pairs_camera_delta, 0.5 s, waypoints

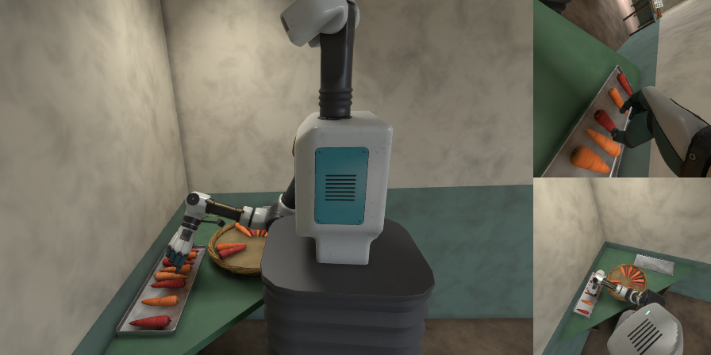R -309 314 1032, -36 88 31, 0 33 -94, 20, tips 15 23 124, 15 71 125, 6 44 74, -10 40 66, -21 40 60. Base. Camera 717, -5 -94 -34

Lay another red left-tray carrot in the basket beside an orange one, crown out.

position x=-7 y=+19 z=-4 rotation rx=+0.6 ry=+0.9 rz=+0.5 grip=+1 thumb thumb_x=+0 thumb_y=+0 thumb_z=+0 index index_x=+0 index_y=-1 index_z=+0 middle middle_x=+0 middle_y=+0 middle_z=+0 ring ring_x=+0 ring_y=+0 ring_z=+0 little little_x=+0 little_y=+0 little_z=+0 | base forward=+0 left=+0 turn_left=+0.0
